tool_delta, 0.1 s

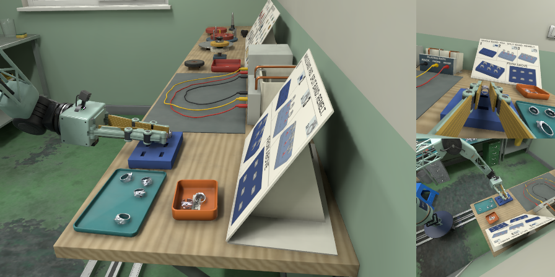R -140 386 820, 98 14 -10, -10 0 -99, 24. Base. Camera 1295, -1 44 90, 100 2 0

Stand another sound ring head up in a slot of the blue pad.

R499500501499499500496
